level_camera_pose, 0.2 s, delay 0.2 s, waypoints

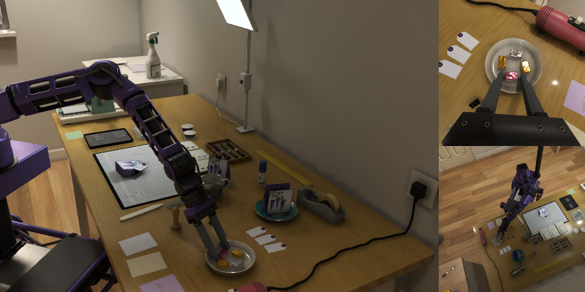R 10 689 860, 44 83 -34, -62 0 -79, 38. Camera 710, 0 41 91, 100 -1 0
R502672465544583466438500421038

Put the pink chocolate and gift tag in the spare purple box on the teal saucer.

R503672465544583466438500421035
